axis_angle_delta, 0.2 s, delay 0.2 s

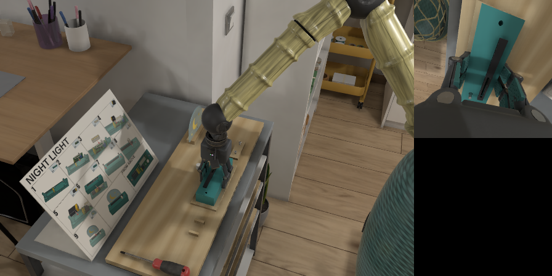R 651 56 59, 1 0 -100, 98 21 1, 57. Camera 174 845 1026, 41 -63 -66, -84 -54 0

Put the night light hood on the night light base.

position: 0.0 0.0 -0.3; gripper: 7.2
